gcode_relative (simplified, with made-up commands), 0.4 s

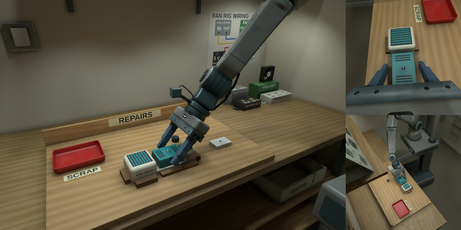R 436 434 58, -5 63 -77, 100 8 1, 74. Base. Camera -19 617 387, 84 -36 -41, -40 -92 0

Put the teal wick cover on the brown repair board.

G91 G1 X-0.5 Y-0.4 Z1.4 A0.0 B0.0 C0.0 S49.0
